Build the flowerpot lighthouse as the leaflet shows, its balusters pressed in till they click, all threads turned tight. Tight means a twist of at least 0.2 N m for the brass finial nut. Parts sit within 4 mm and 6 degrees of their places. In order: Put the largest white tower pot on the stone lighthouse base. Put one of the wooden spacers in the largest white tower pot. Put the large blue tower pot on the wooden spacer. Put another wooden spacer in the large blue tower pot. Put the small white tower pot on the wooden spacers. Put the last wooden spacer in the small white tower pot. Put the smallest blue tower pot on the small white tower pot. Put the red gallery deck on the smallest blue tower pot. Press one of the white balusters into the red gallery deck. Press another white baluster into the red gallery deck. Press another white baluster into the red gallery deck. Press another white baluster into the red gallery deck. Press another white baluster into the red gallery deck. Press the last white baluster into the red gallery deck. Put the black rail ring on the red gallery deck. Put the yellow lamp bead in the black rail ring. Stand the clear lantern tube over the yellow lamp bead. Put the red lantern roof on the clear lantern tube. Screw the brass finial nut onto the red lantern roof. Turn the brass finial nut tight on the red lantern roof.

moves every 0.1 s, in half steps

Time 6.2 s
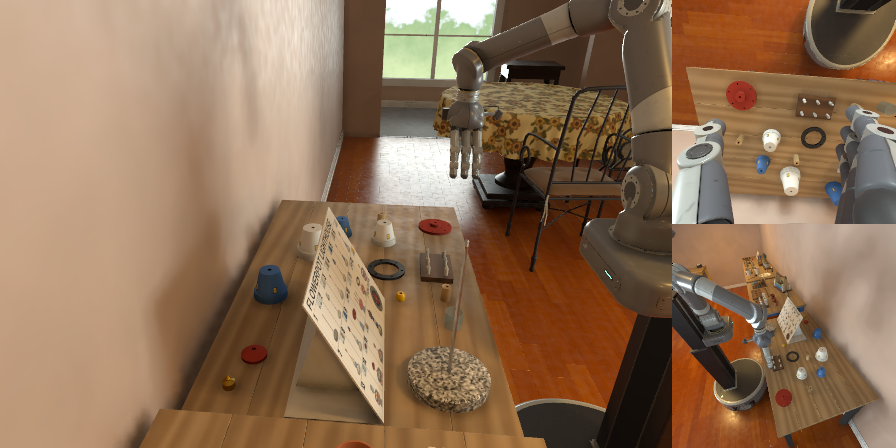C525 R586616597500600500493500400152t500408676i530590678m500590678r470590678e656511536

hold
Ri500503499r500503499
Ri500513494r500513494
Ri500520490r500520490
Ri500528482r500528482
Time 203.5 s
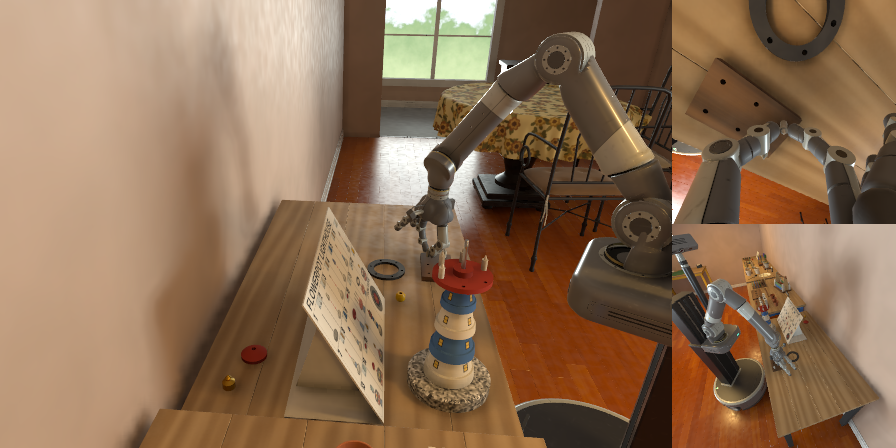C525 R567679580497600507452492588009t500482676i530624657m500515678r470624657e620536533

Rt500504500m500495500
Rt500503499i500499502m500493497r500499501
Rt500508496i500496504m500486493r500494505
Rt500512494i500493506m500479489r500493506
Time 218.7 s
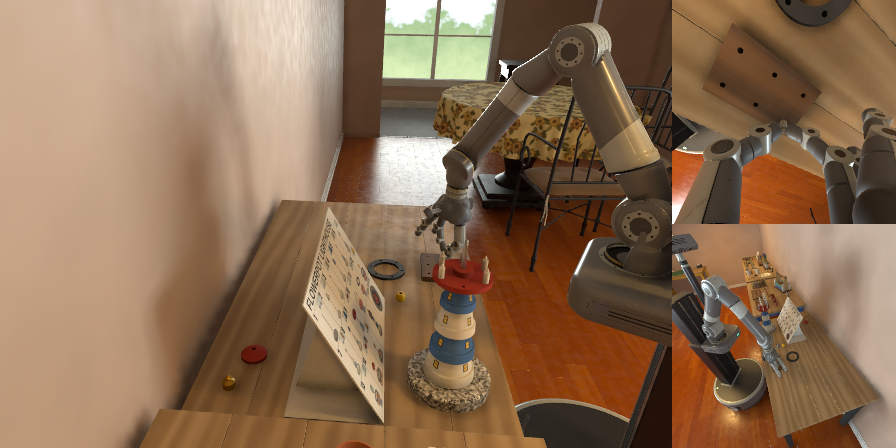C525 R579676578497600507458492590005t500484675i530607670m500513677r470601673e626531529

R489450478t500511496i500497502
R484438465500496500500m500482492r500497501
R478424455500494500500i500499500r500497501
R476416447499494498500t500511495i500500499
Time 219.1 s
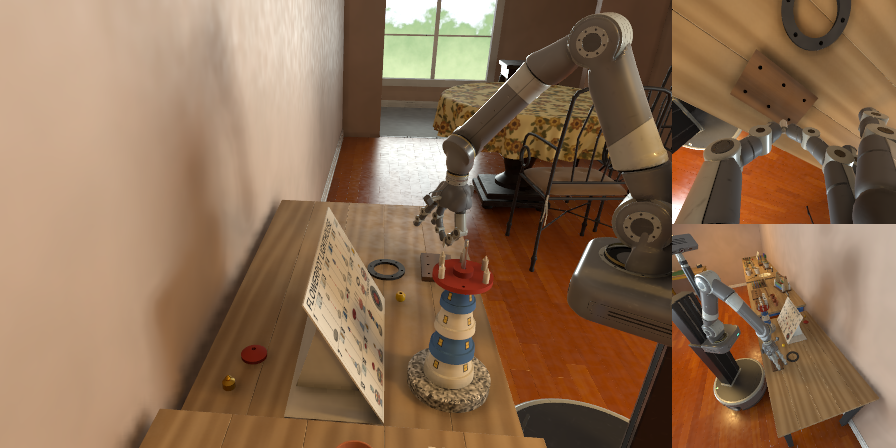C525 R576663571496600507455492589005t500485675i530604673m500512677r470596675e632524519

R474412444499494498500i500499500m500481492
R474412444500494500500i500497502
R473412442500494500500i500494503
R473412442497494499500
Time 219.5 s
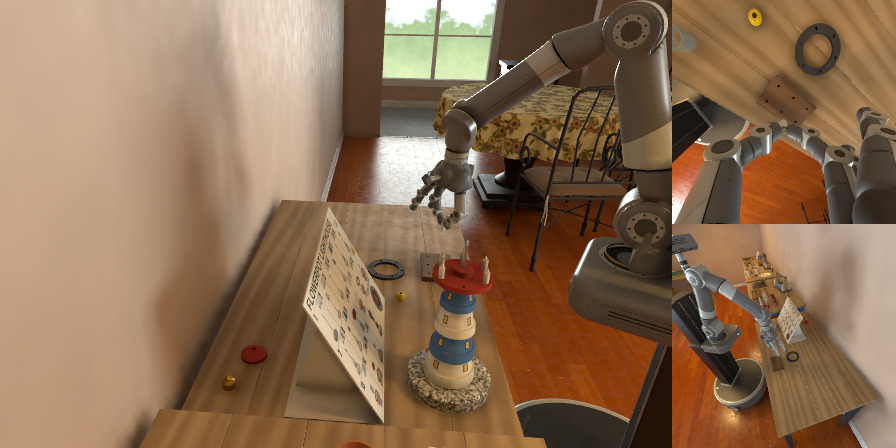C525 R571643558496600508451491587004t500485675i530601674m500513678r470594676e642519508

R473412442497492499500i500498501
R472414440499492498500i500498501
R473414439499494498500
R474418436499492498500
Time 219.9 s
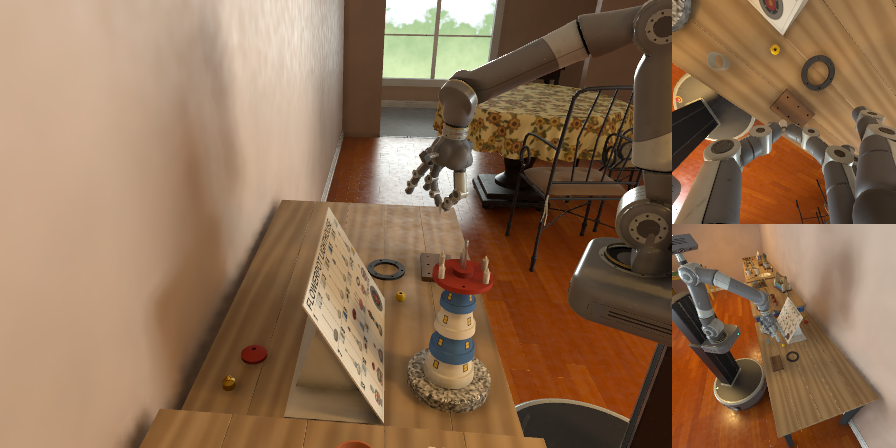C525 R565624545496600507447492584004t500485675i530597676m500512678r470594676e650516500

R477418434499492498500
R479420429499492498500
R479424426498490501500
R484430421498488501500
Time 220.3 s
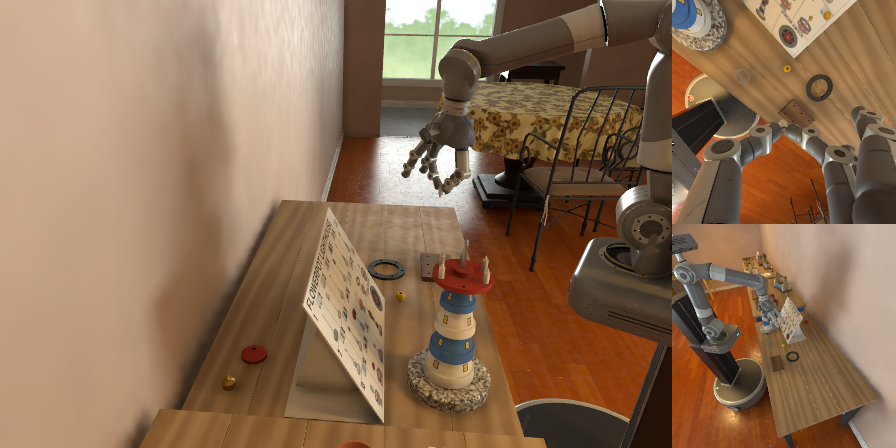C525 R560606529495600507441492580004t500485675i530596676m500512678r470594676e655515496

R490436416499488498500
R494446408499486498500
R496456403499484498500
R495464398499482498500
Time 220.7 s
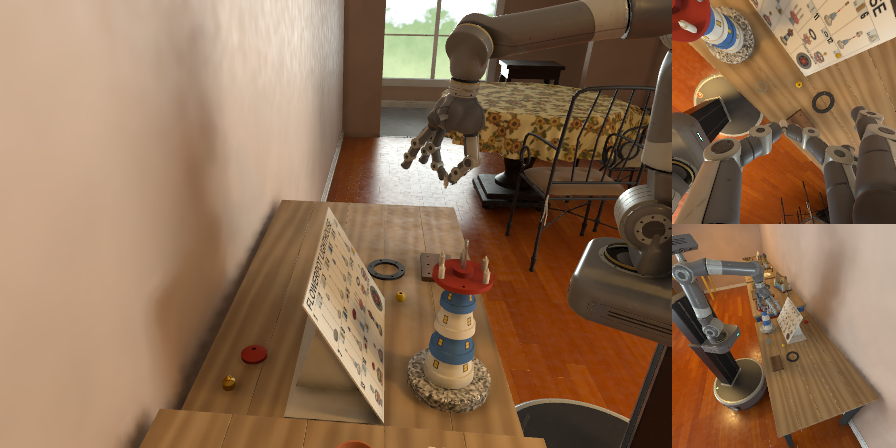C525 R559593509495600506433492573004t500485675i530596676m500512678r470594676e660515492

R494474396498480501500
R493480395498478501500
R493482395499478498500
R492488393499478498500
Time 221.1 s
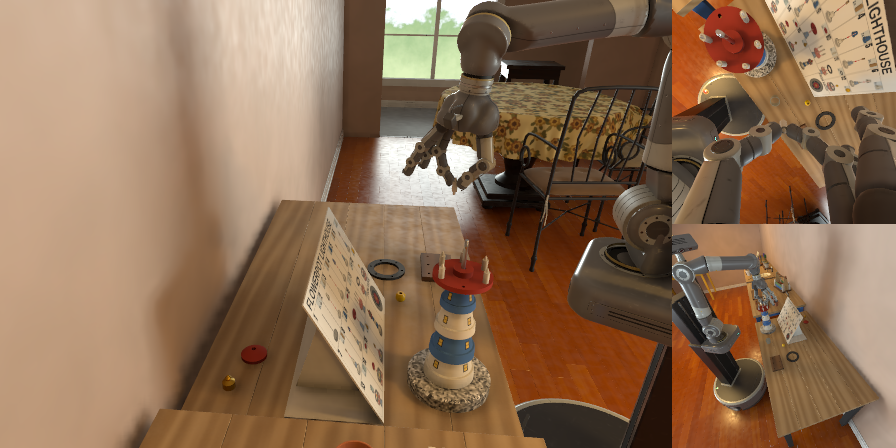C525 R558588486494600505422492562004t500485675i530596676m500512678r470594676e660515491

R491494391498476501500
R494500392498474501500
R493508395500474500500
R492526400499474498500
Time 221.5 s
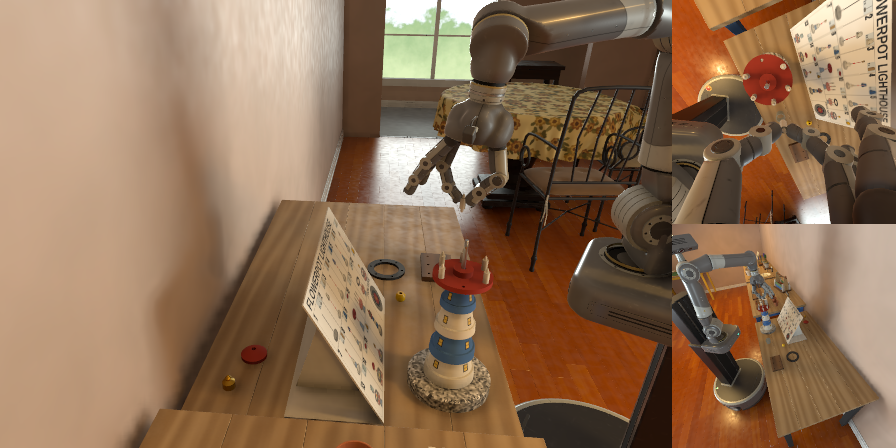C525 R556588462493600505411492545004t500485675i530596676m500512678r470594676e654515490

R493544406497472499500
R495558424498472501500
R498566441498476501500
R498566457498482501500
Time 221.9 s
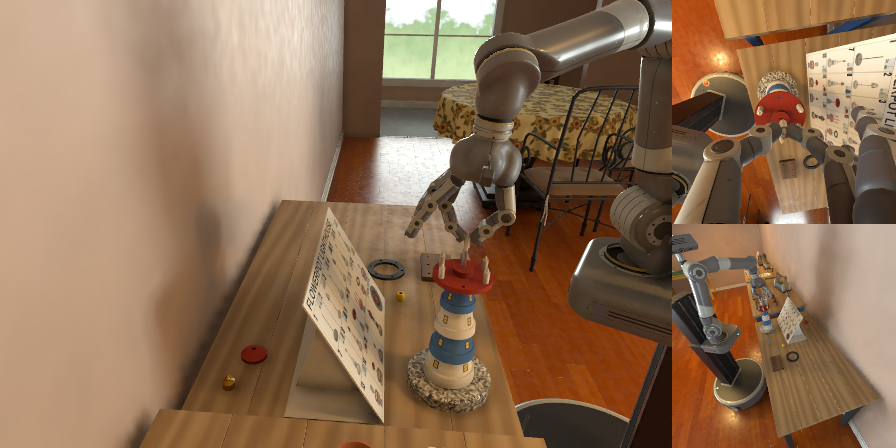C525 R555600444493600503404493527004t500485675i530596676m500512678r470594676e646517489

R497556472498488501500
R500544484498492501500
R501534495
R500522500
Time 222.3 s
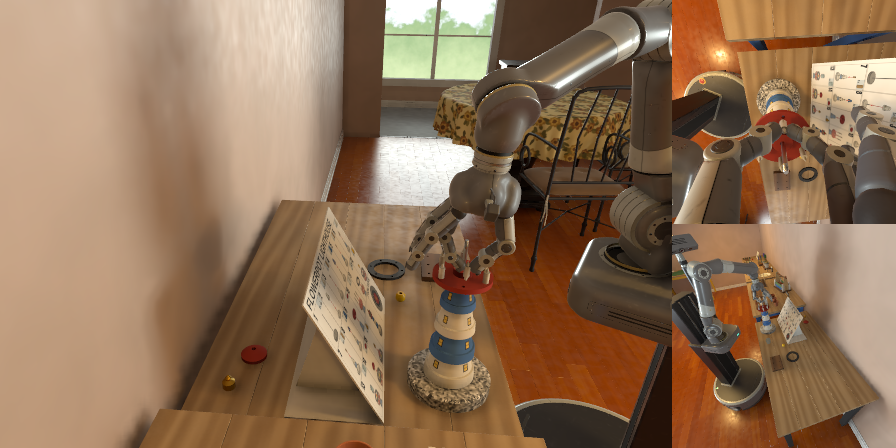C525 R555610440493600502402493520004t500485675i530596676m500512678r470594676e642518488

R498508501498500501500
hold
hold
R501500502
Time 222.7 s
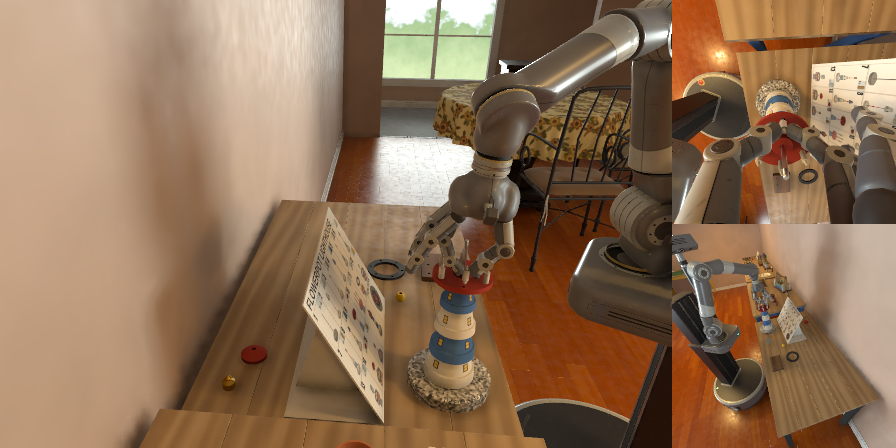C525 R555612440493600502402492520004t500485675i530596676m500512678r470594676e642518488

hold
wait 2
R501502502t500518491i500501499m500471484r500502499
R500506504496500500500t500525487m500461476
R499508505494500501500i500500499m500460475r500501500
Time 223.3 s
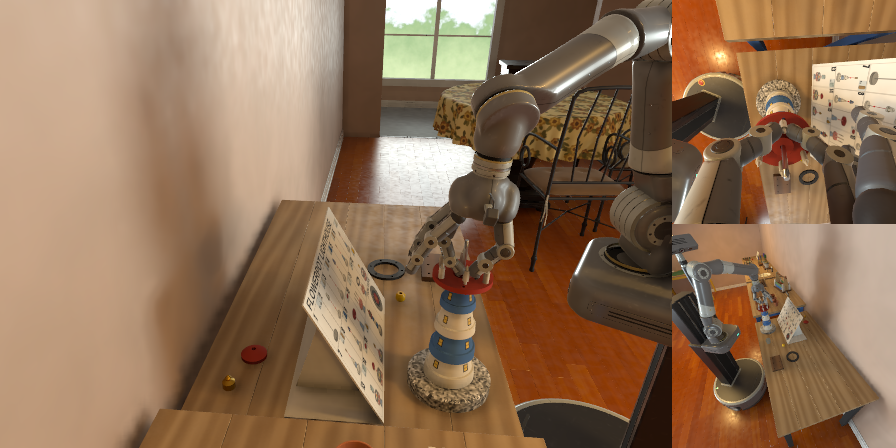C525 R555612440493600501402493520004t500485675i530596676m500512677r470595676e642518488

R498506504t500525487i500499500
R500506500i500498501r500499501
R500508500
R501508502
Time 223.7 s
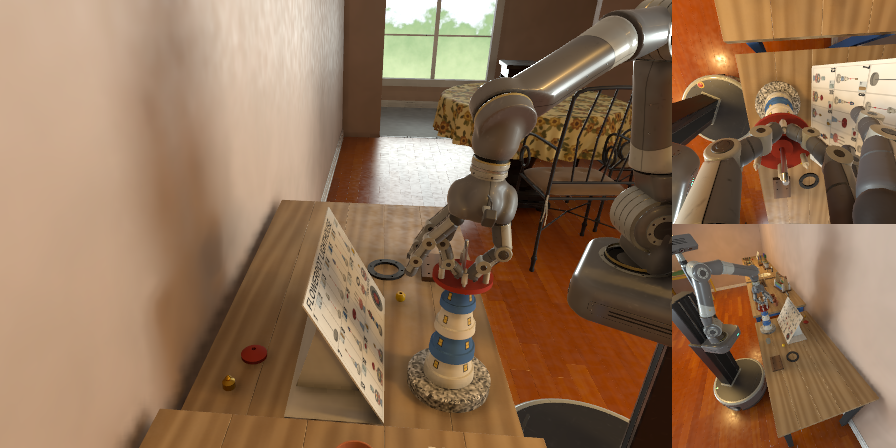C525 R554614441492600499402492521003t500486674i530595676m500512677r470595676e642517489

R500508500
R500506500
R500504500
hold
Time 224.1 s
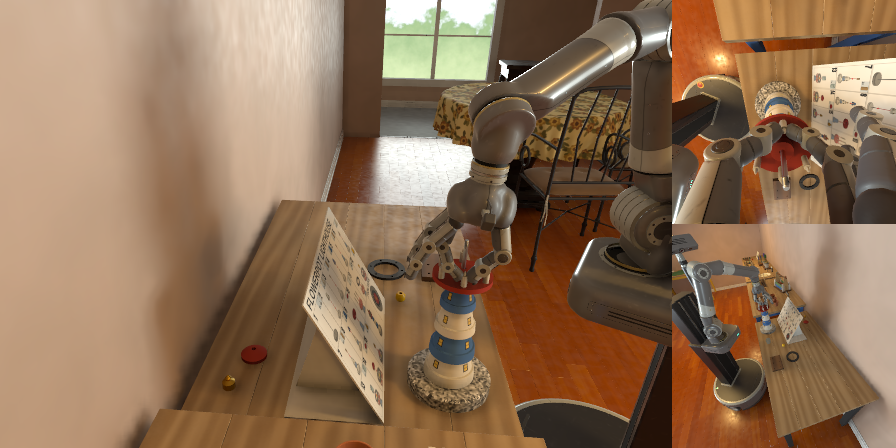C525 R554615441492600499402492521003t500486674i530595676m500512677r470595676e642518489

hold
R500502500
R500508500503500498500
R499516498506500499500
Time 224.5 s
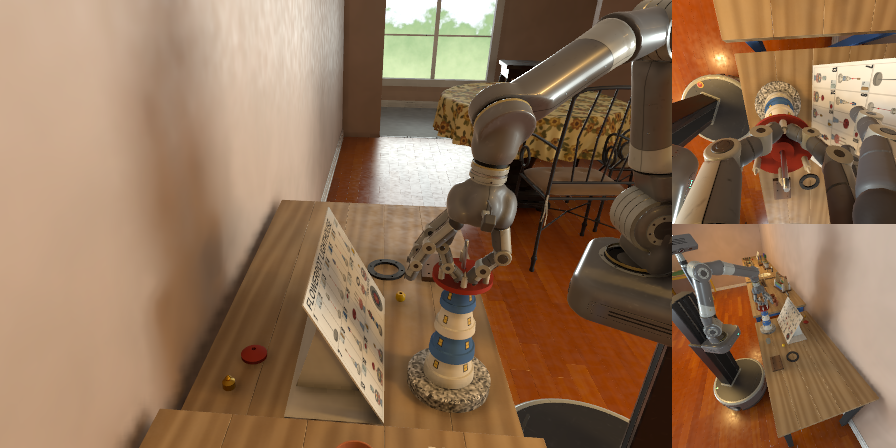C525 R555616441492600499402492521003t500486674i530595676m500512677r470595676e641518488

R499522498508500498500
R502522499508500498500
R500520500508500498500
hold
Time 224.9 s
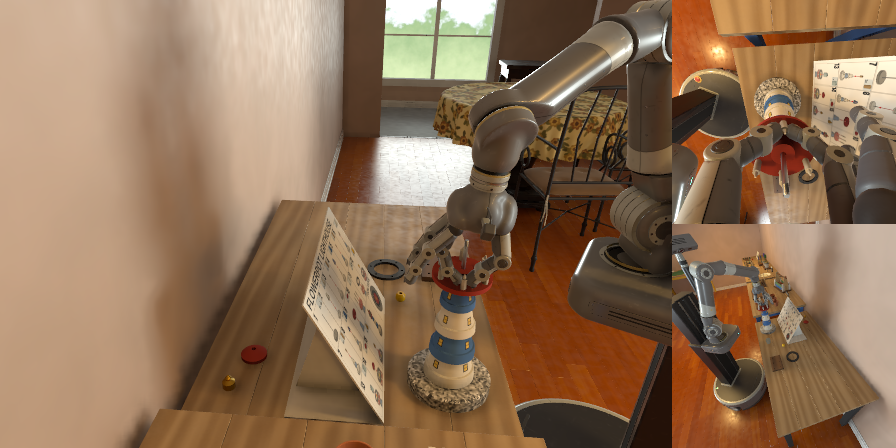C525 R554617440493600505402492520002t500486674i530595676m500512677r470595676e638519488

hold
hold
hold
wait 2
R502502503493500500500t500517492m500471485
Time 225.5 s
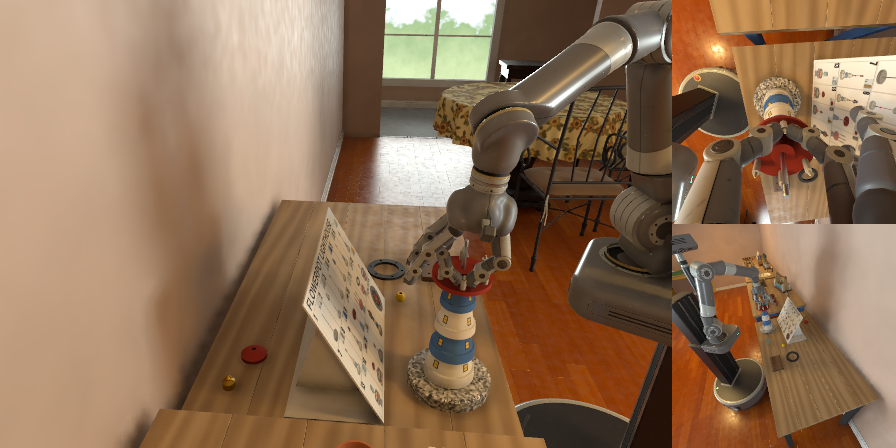C525 R554617440493600506402492520002t500486674i530595676m500512677r470595676e638519487

R501490506487500501500t500505498m500491497
R502490503489500502500t500499500m500501500
R501492502t500498500m500502500
R500486500t500497499m500502499
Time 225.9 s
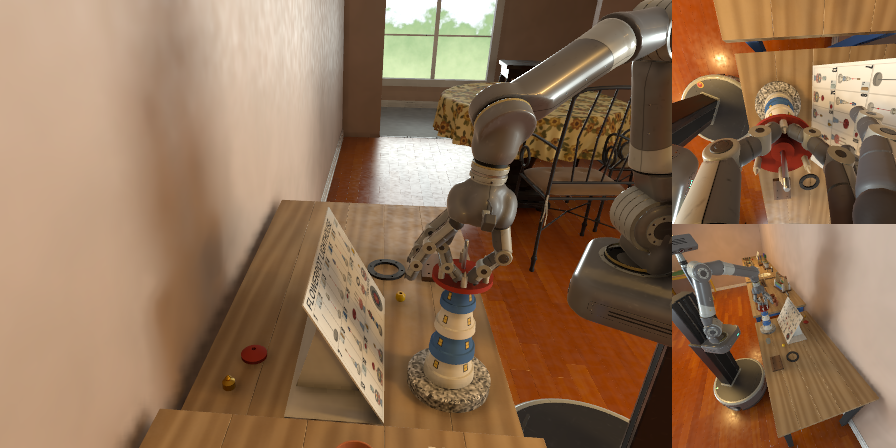C525 R555615441492600499402492520007t500484674i530595676m500514678r470595676e642518489

R500476500t500496500i500502499m500504500r500502499
R500468500t500492501i500515492m500508500r500515492
R500468500i500517491r500517491
R500480500i500519488r500516490
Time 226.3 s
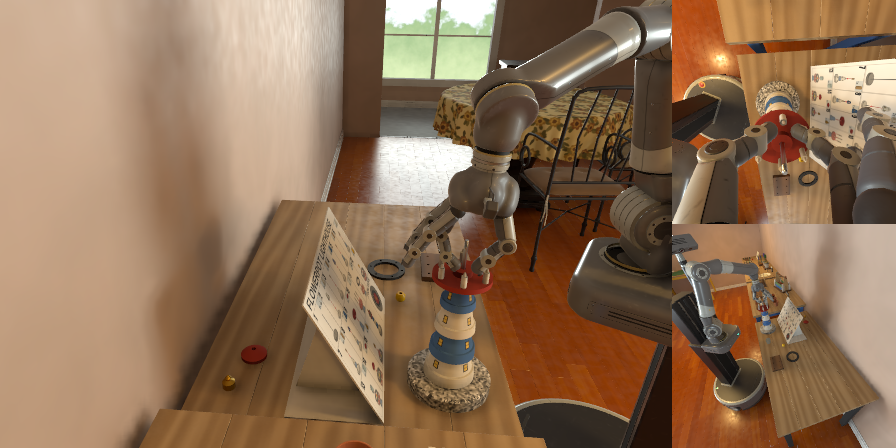C525 R555609441492600499402492520019t500478675i530606671m500521678r470606671e644517489

Ri500516489m500502500r500515490
Rt500499501i500513490r500512490
Rr500510492
R502498503t500494500i500503497m500505500r500506495
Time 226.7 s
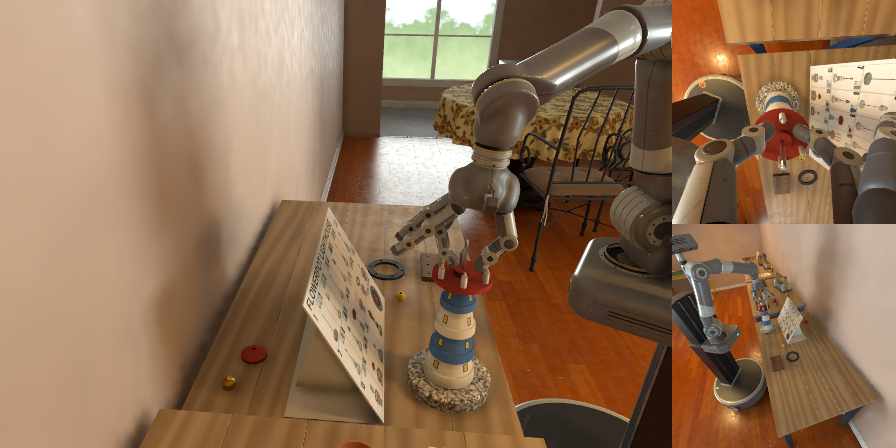C525 R555609441492600499402492520024t500476676i530622659m500523678r470621660e644517489

R503488512t500486500i500503497m500513500
R504480526t500478500m500521500
R505482548t500474500i500505496m500526500
R508488568t500475500m500525500
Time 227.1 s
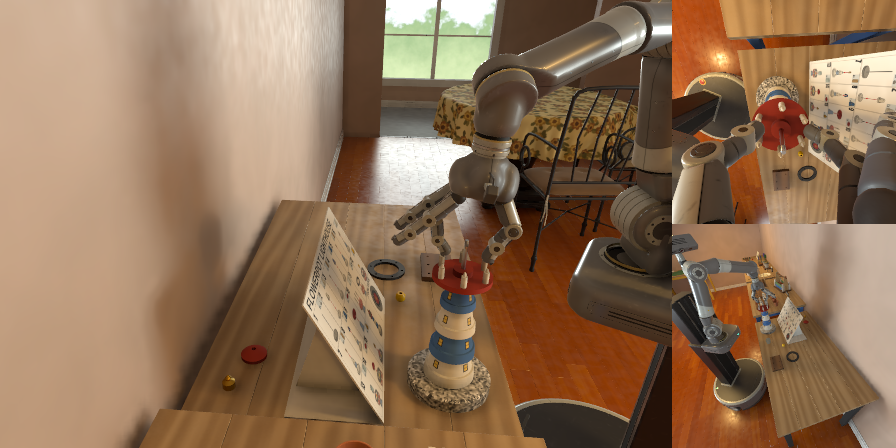C525 R555605446492600499402492520061t500457676i530622659m500541678r470624657e648516489

R504492586499504498500i500503497
R503498598499508498500i500500499
R497504604501512497500m500503500
R491510603502514496500
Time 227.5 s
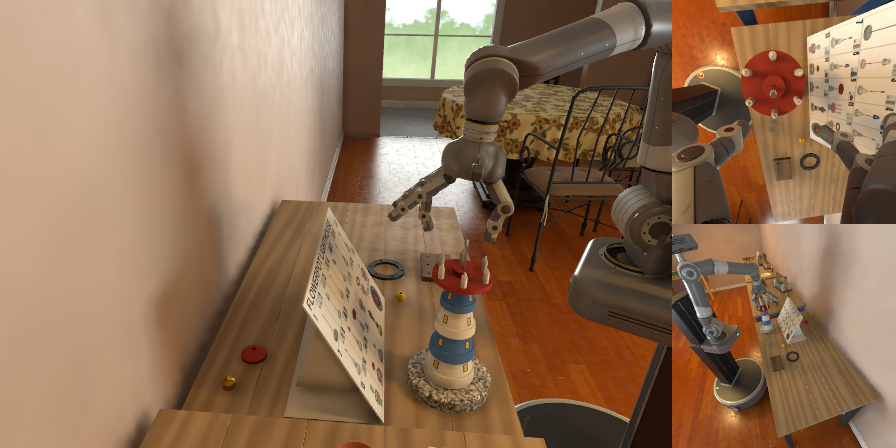C525 R556605467493600499404493526094t500441676i530624657m500558678r470624657e655515491

R486516601502518496500i500501500
R484520602500520496500i500500501
R483524601500518496500i500500501
R482530599501518497500
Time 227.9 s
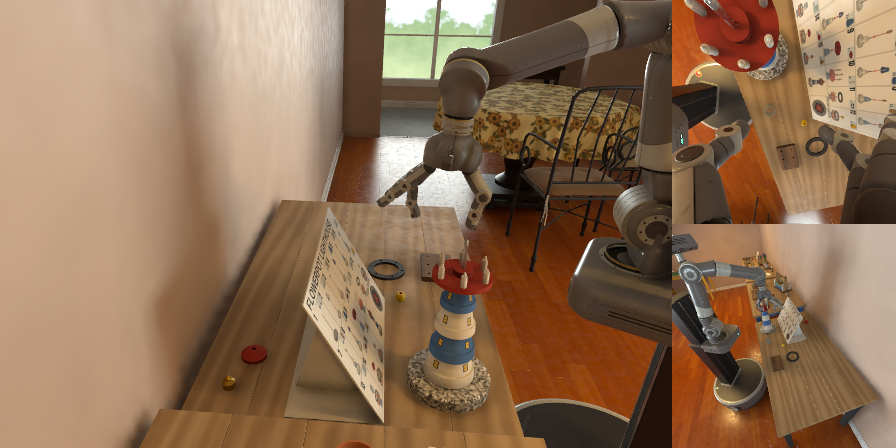C525 R552609490496600499408497539094t500440676i530625657m500558678r470624657e651516494

R481536597502518499500
R482540595501516497500i500501499
R482546592501514497500
R481552590502514499500
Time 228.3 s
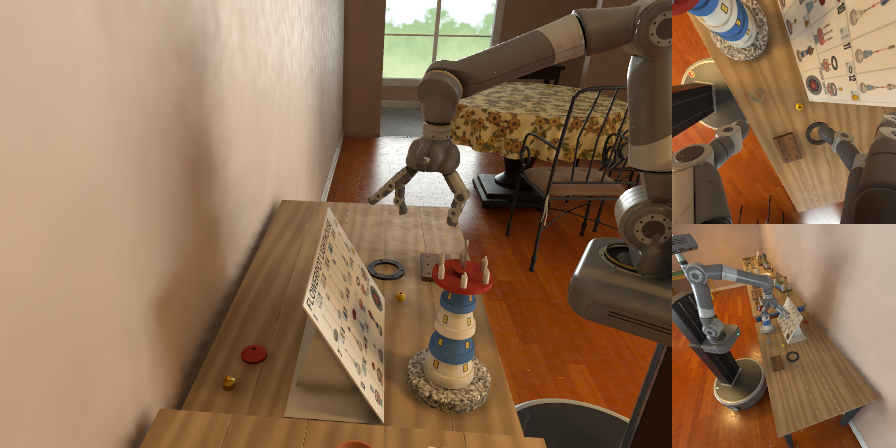C525 R548618511498600499413499550094t500440676i530624658m500558678r470624657e642518499

R484554586502512499500
R484558584502510499500
R483564582502508499500
R482566580500508500500
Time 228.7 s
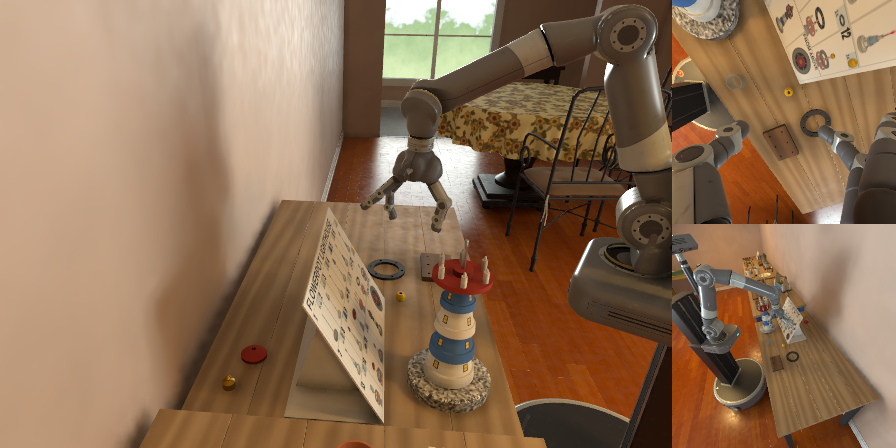C525 R544631530500600500418500557095t500440676i530624658m500558678r470624657e631522507

R482568576500506500500
R483572573
R481576570501502502500
R481576570501502502500
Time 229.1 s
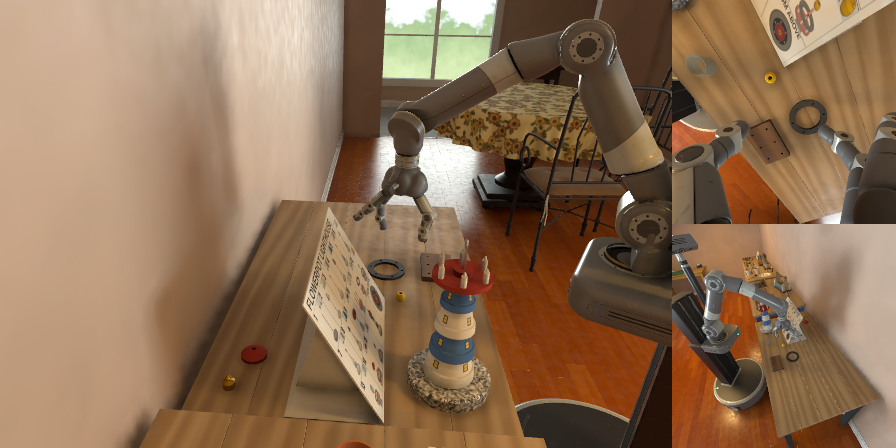C525 R540647546501600499420501559095t500440676i530624658m500558678r470624657e620529516

R481576567
R483574561
R483568554
R485562546501502502500
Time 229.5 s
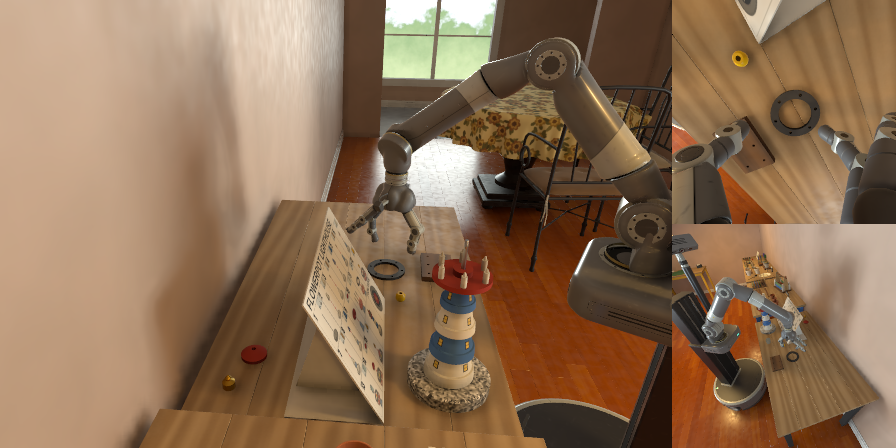C525 R536664560501600499420501560095t500440676i530624658m500558678r470624657e610539526

R490554534
R494546522
R497534511
R499524503
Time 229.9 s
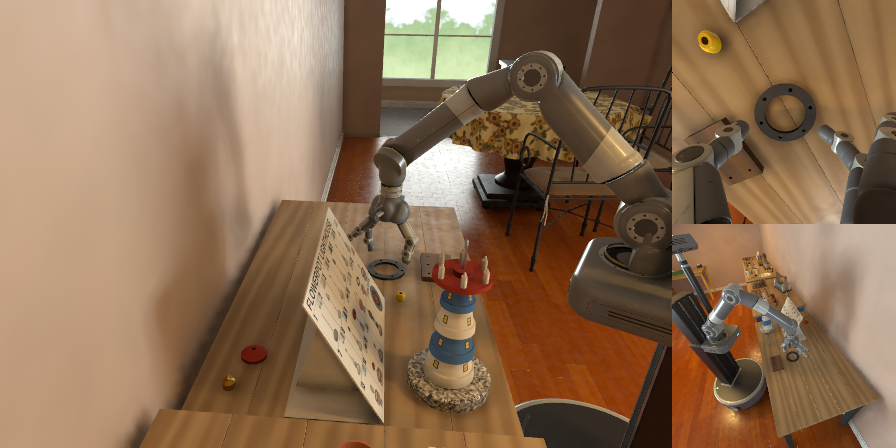C525 R534674565500600499420501560095t500440676i530624658m500558678r470624657e605545531

R501512497
hold
R500500500
hold
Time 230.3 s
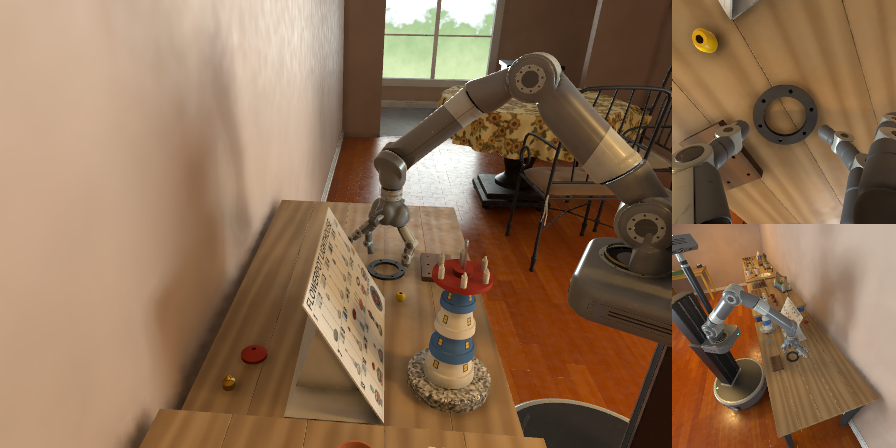C525 R534676565500600500420500560095t500440676i530624658m500558678r470624657e604546531

hold
R500498500
hold
R497498499
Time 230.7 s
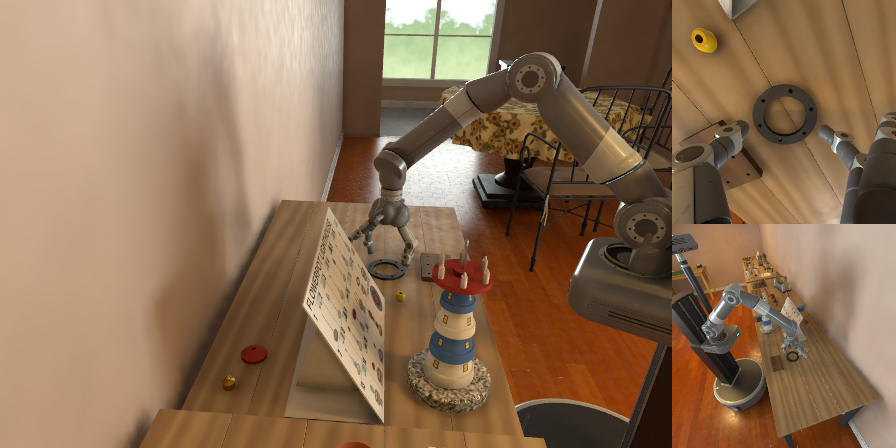C525 R534676565500600500420500560095t500440676i530624658m500558678r470624657e604546531

hold
hold
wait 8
R503504501
R503508501
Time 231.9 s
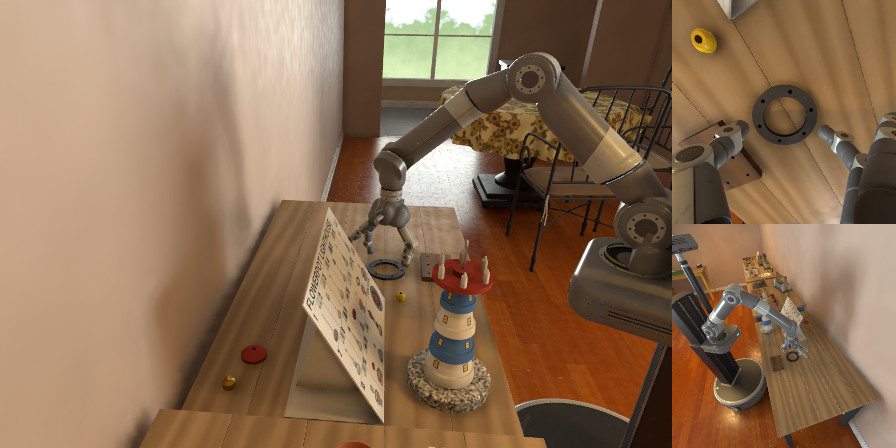C525 R534676565500600500420500560095t500440676i530624658m500558678r470624657e604546531

R503510501
R500512500
R500512500
R500512500
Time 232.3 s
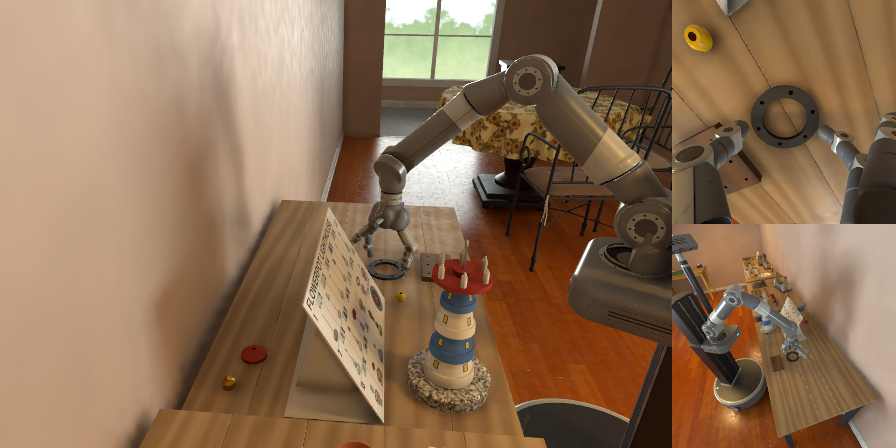C525 R534678565500600500420500560095t500440676i530624658m500558678r470624657e603547532

R502510499
R502510499
R500512500
R500512500
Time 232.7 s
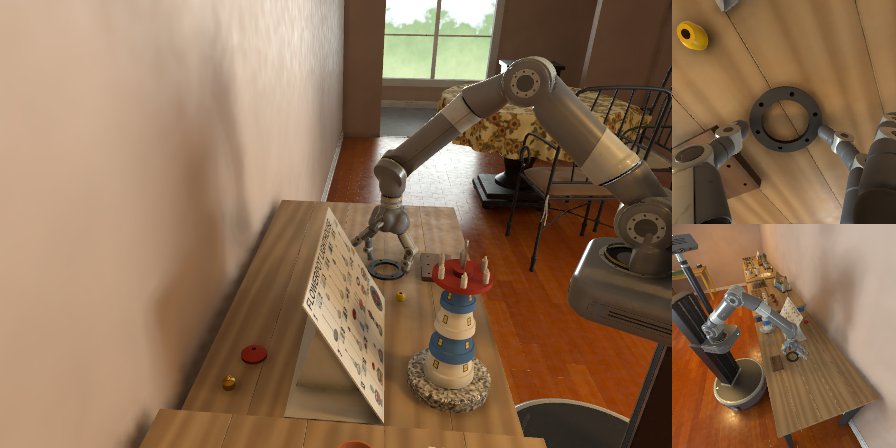C525 R535681565500600500420500560095t500440676i530624658m500558678r470624657e603548532

R500510500
R500510500
R500512500
R500510500
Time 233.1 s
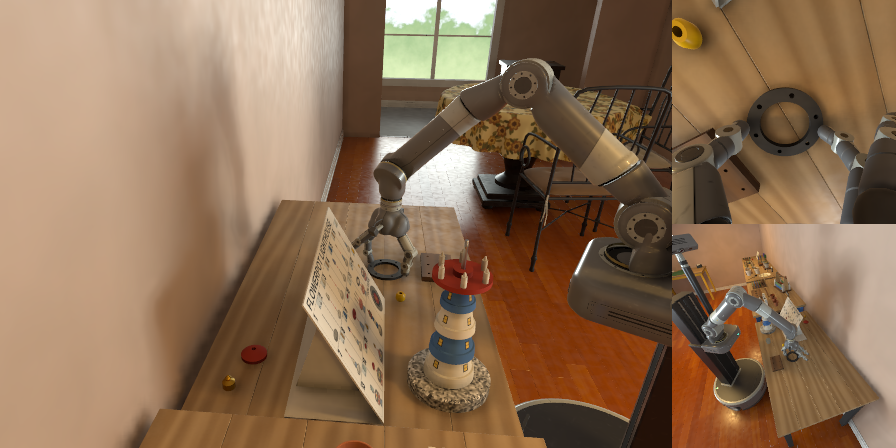C525 R534683565500600500420500560094t500440676i530624658m500557678r470624657e602549533

R500508500
hold
R500500500500500500500
hold
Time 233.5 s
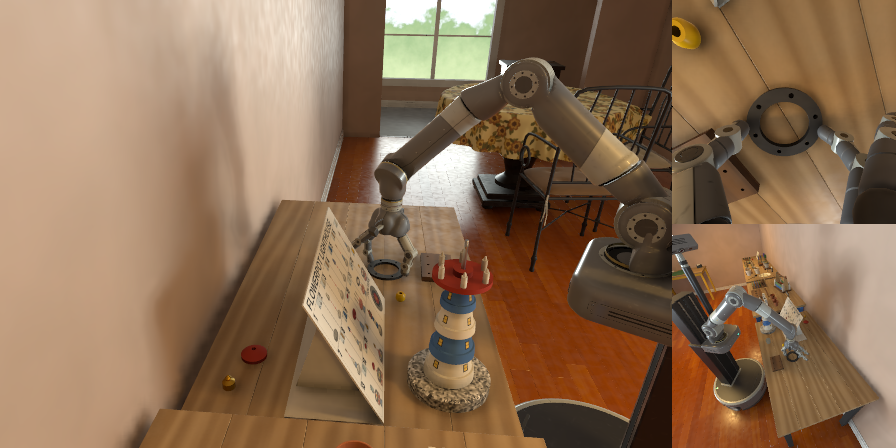C525 R534683565499600500420499560095t500440676i530624658m500558678r470624657e602549533

R500502500499500498500
Rm500501501
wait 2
Rt500501500m500499500
R503502501t500505500m500496500
hold
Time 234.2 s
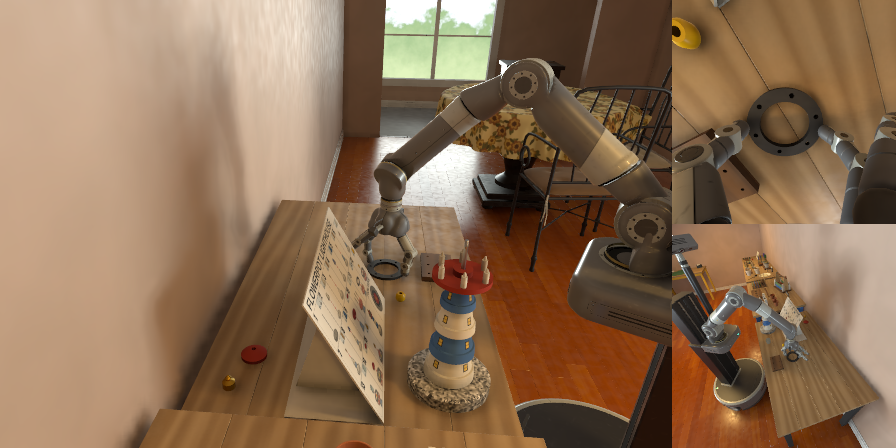C525 R534683565499600500420499560094t500441676i530624658m500558678r470624657e602549533

R502502499499500498500t500504500m500496500
Rt500498500m500495500
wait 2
Rm500495500
hold
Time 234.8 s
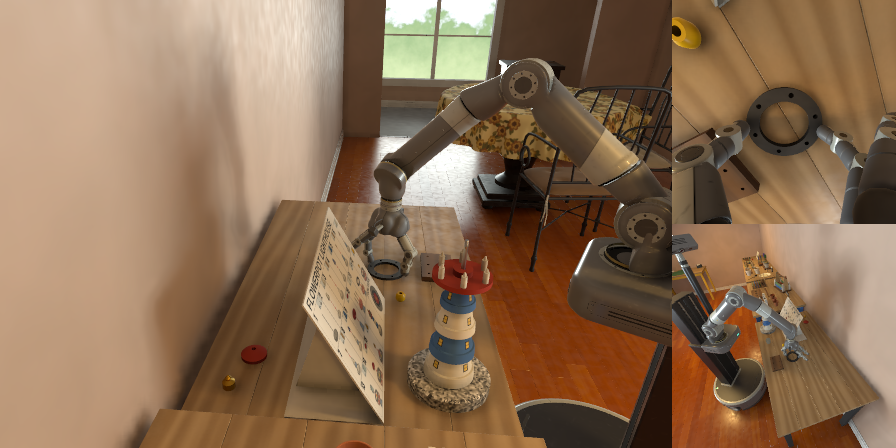C525 R534683565500600500420500560092t500441676i530624658m500556678r470624657e602549533

Rm500495500
Rm500495500
Rm500495500
Rm500495500
Rm500495500
Rm500494500
hold
Rt500504500i500501499
Rt500510500i500498502m500487500r500494505
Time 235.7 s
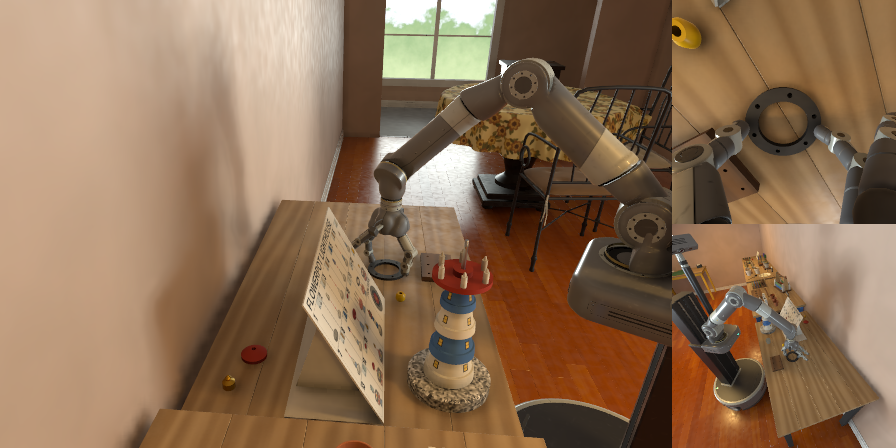C525 R534683565500600500420500560089t500440676i530623658m500552677r470624657e602549533

Rt500515500i500494505m500479498r500493506
Rt500514500i500491507m500478498r500493506
Ri500491507r500492506
Rt500510499i500492506r500492506
